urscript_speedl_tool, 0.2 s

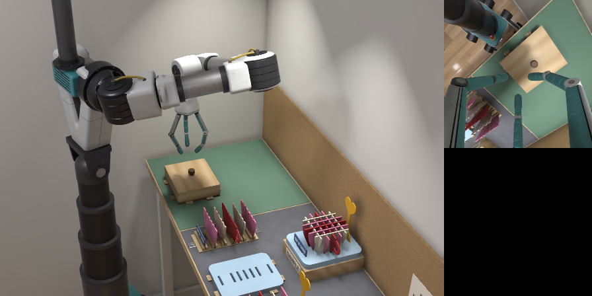R -114 1179 1892, 0 100 0, 78 0 63, 45, tips 0 -29 199, 25 14 200, -24 15 199. Base. Camera 1375, 0 53 85, 100 0 0

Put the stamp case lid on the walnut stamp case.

halt
